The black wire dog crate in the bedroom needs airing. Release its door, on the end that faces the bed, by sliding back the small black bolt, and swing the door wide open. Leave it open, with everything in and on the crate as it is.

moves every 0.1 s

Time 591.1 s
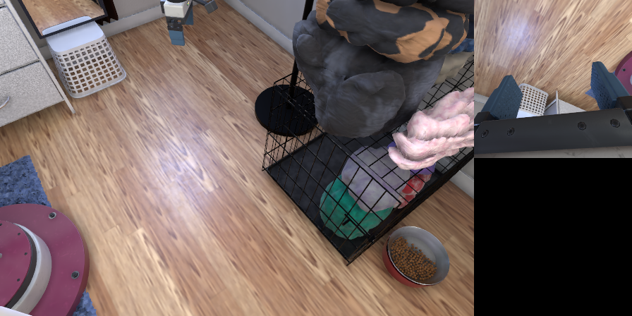C555 R468642464500600500483500401094e412456410

R500500500500500500460
R503503495501497498460
R508506488502493495460
R514511479503488492500
R520515471505484489500
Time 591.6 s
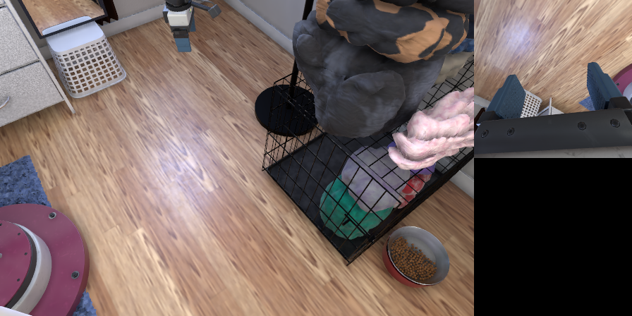C555 R472646458508600504496504400077e414457407

R525518464506481487460
R526519460506480486472
R527520458506481486500
R528521458507482488500e528513473
R528521457507484489500e534514473
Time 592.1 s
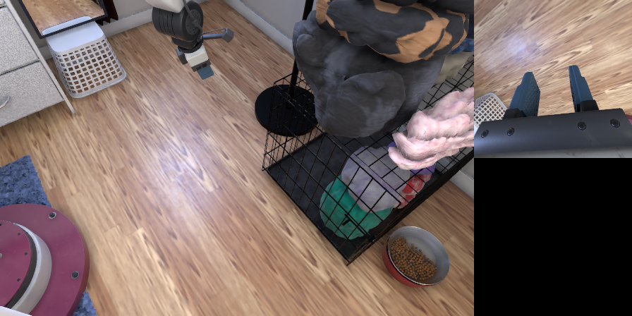C555 R486656437526594522533513406042e426462395

R527521457507486489500
R528520458506487489500
R527520457506489491500
R528520457506491491500
R527521457506492491500
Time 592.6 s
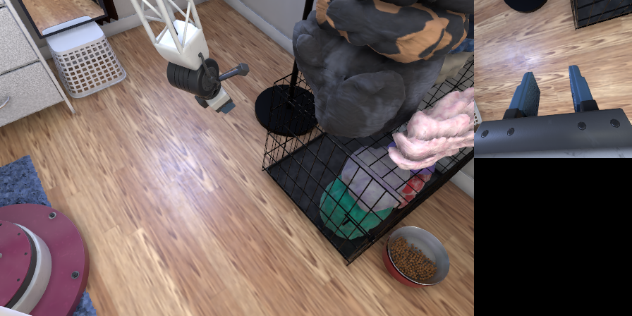C555 R500666416535586537552515416042e442473378

R527521458505493492500
R529520458505494492500
R528521458505496492500
R529521458505497492500
R529521458504497493500
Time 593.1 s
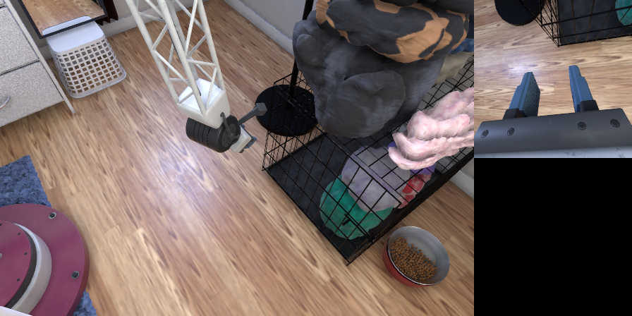C555 R517678392543575550563514424042e456488358

R530520458504498493500
R530520459503499493500
R531521459503500493500
R533520460503501494500
R532521460502502494500
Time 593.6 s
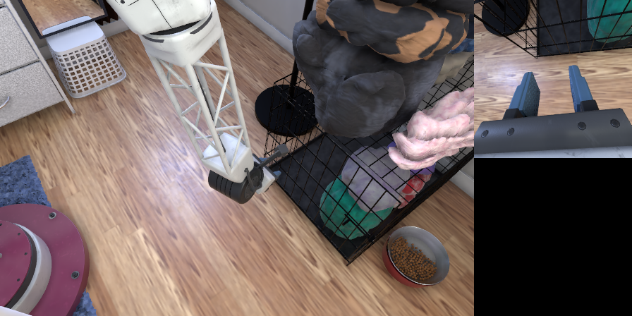C555 R533689370551567555566511425042e467503339

R533521460501502494500
R533521461501502494500
R534520461501503494500
R534521462501503494500
R536521463501503495500
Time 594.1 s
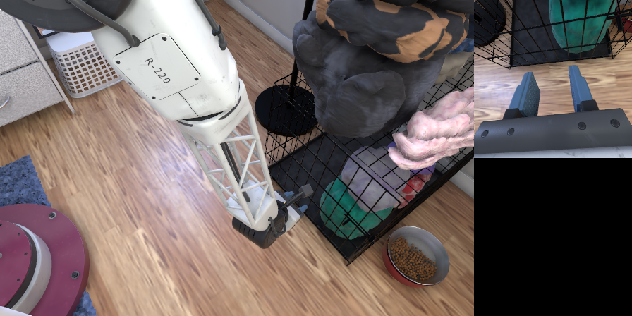C555 R552700350560560554564506423042e473520323

R537521463500504495500
R535519466500504495500
R530517472500503495500
R525513477500503496500
R519510484499503497500
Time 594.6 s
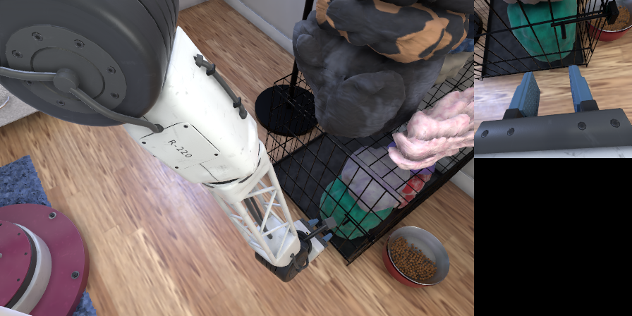C555 R567709335567555551560501420042e477536311

R512505491
R504503496
hold
hold
hold
hold
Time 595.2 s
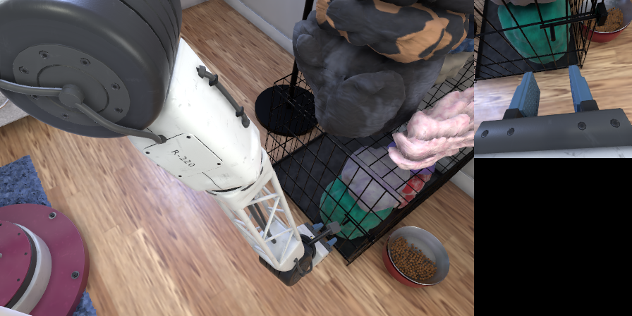C555 R570710333568554549559500419042e477538310

R510503506
R522506512
R529509516
R530511517
R526509517
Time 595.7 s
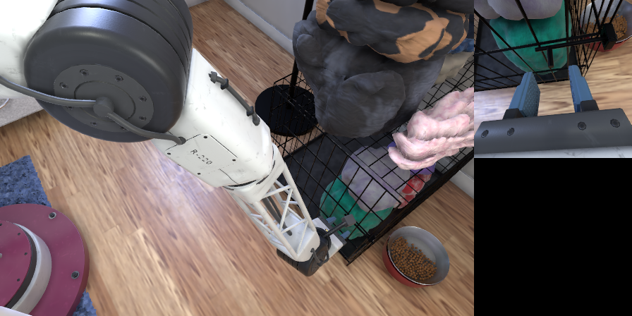C555 R583715340568554549559500419042e479546315

R519507513
R513504508
R508503505
R504501503
hold
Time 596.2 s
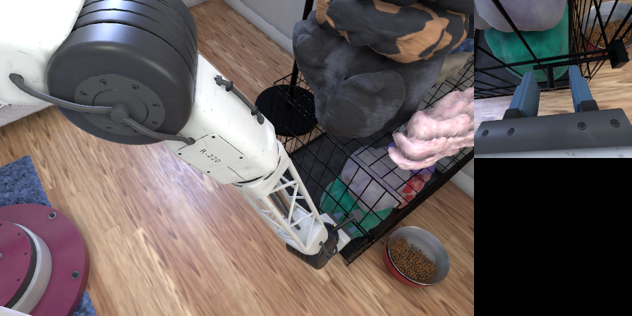C555 R588716343568554549559500419042e480551318

hold
hold
R500500500500500500460
R500500500500500500460
R500500500500500500460
R500500500500500500466
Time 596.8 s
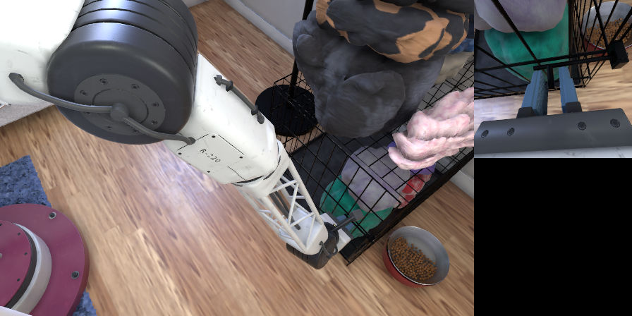C555 R588716343568554549559500419012e480551318

hold
hold
R500500500
R498500502
R496500506
R493500510
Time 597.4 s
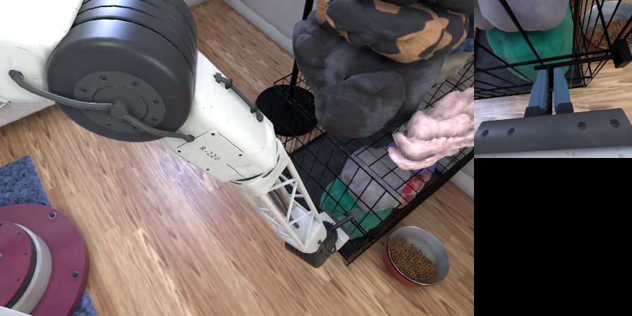C555 R587716345568554549558500419007e480551319

R492500511
R493500510
R494500508
hold
hold
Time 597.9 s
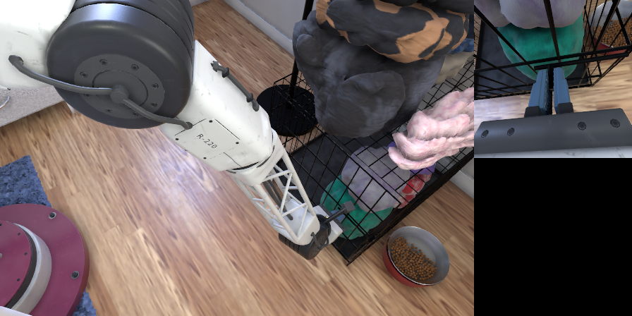C555 R584716349568554549558500419007e479549322

R500500500
hold
R499500500500500500500
R496500498500501500500
R493500496500503500500
R487500493500504500500
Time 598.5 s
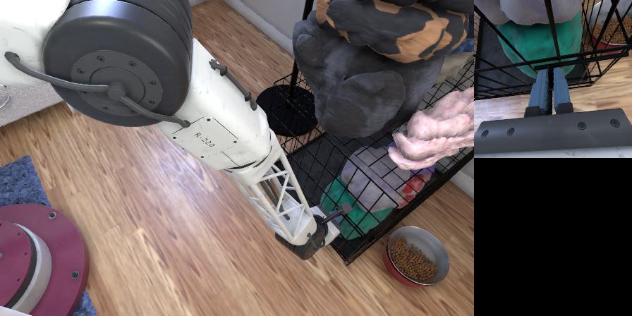C555 R582716348570554547556500417007e479549322

R481500490500506500500
R472500487500509500500
R464500484500512500500
R456500483500515500500
R451500485500516500500e494483506
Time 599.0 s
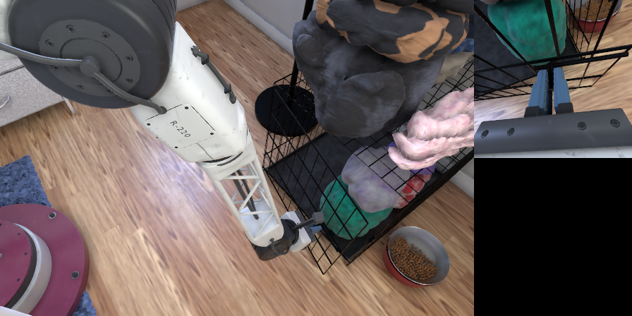C555 R563716340579554530536500407007e475542322

R449500488500516500500
R449500491500516501500
R449501495500516501500
R448501497500516501500
R447501501500516500500
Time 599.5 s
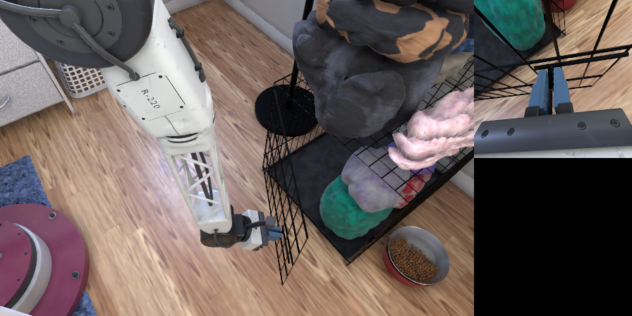C555 R535716335584554505506500400007e471535329

R448501504500516500500
R448501507500517501500
R448501511500517501500
R449501515500516501500
R450501517500516500500
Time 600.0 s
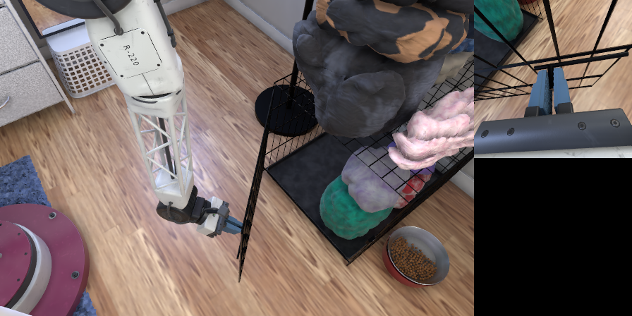C555 R507716340582554479475501403007e465533348

R451501521500516500500
R452501524500517501500
R454501527500517501500
R455501530500516500500
R457501533500516500500
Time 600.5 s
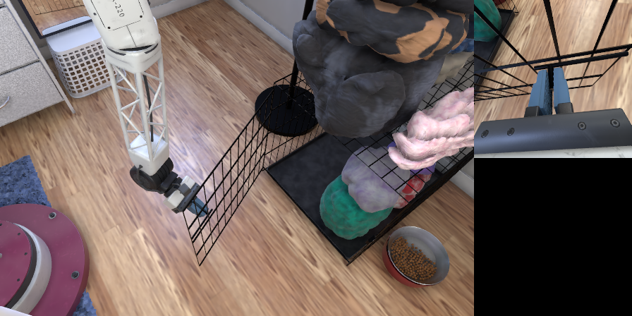C555 R482716353571554455446500416007e454533376

R459502535500516500500
R461502538500517501500
R463502540500517501500
R466502542500516501500
R469502544500516500500
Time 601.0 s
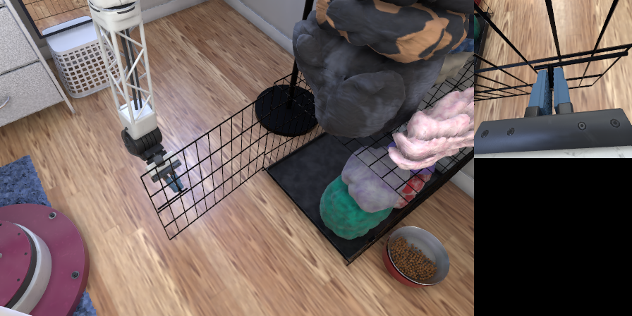C555 R462716373554554435423500436007e439533405

R471502546500516500500
R474502547500516500500
R479502544501515500500
R485502539501512500500
R489502530501509501500
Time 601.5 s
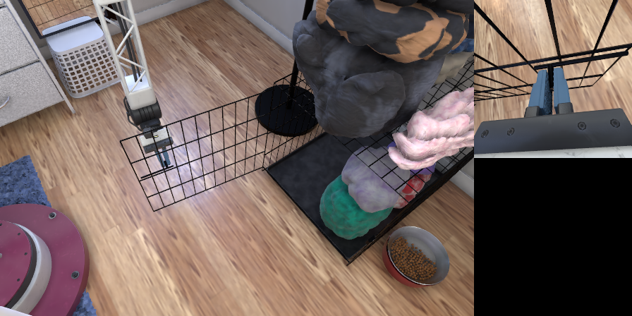C555 R450716395535553423409500459007e427533426

R493502521500507501500
R497502512
hold
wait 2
R500502500501500500540
R500502500501500500540
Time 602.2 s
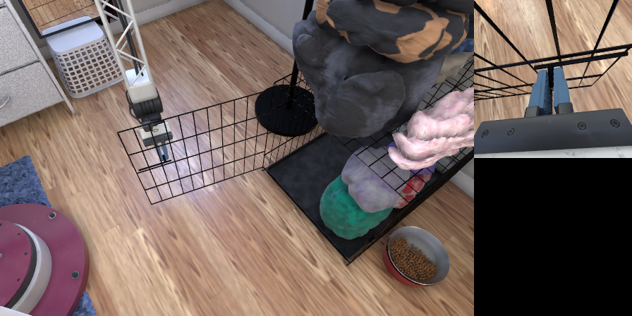C555 R449716400531554421407500463007e424533429

R501502500500500500540
R501502500500500500540
R500500500501500500539
R500500500
hold
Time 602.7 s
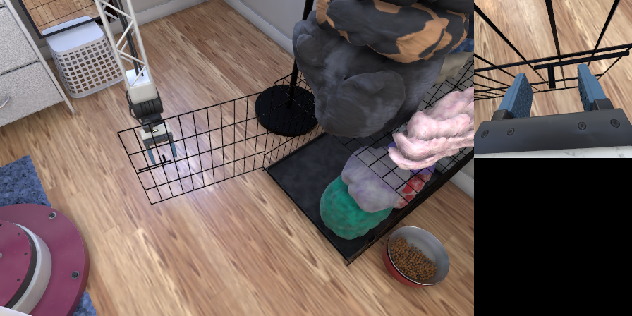C555 R449716399531554422407500463061e425533429

hold
R498497504
R496492511
R492485521
R489480530
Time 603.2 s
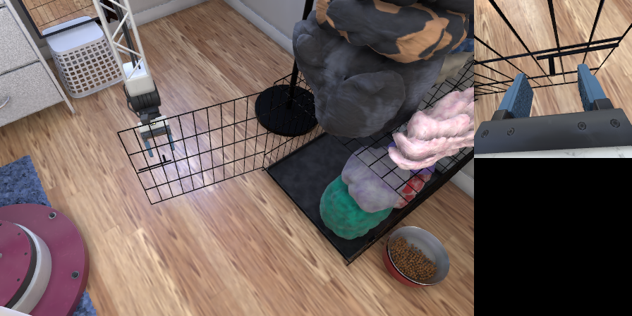C555 R447713404531554422407500463061e422530432

R486476537
R484472541
R485472541
R486476535
R489481528
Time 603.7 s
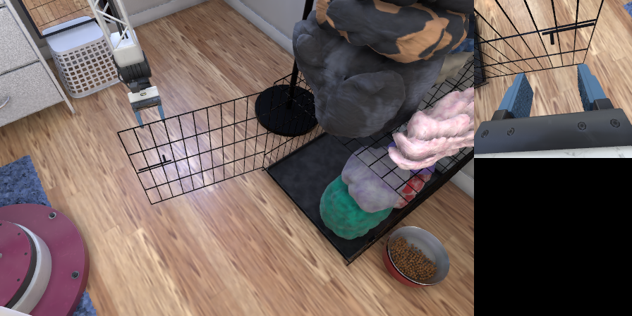C555 R439700424531554422407500463061e408518442

R492485522
R495491514
R498496506
hold
hold
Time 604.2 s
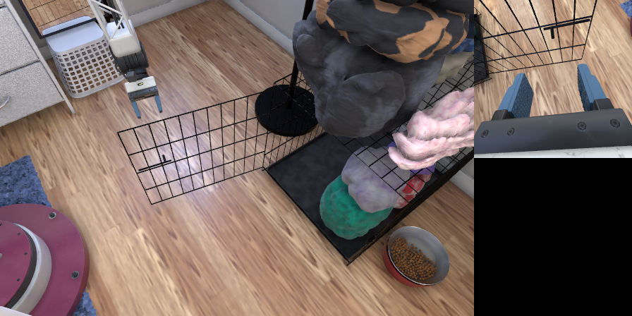C555 R437695431531554422407500463061e404514444

hold
hold
hold
hold
hold
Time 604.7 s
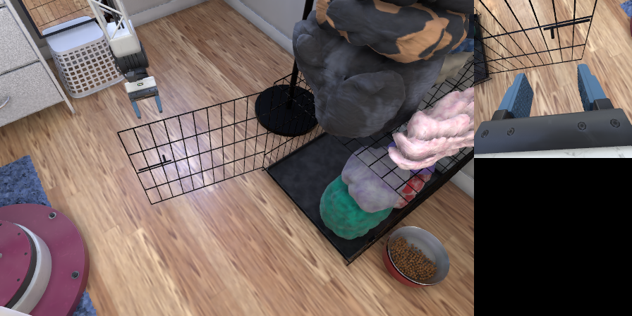C555 R437695430531554422407500463061e404514444

done
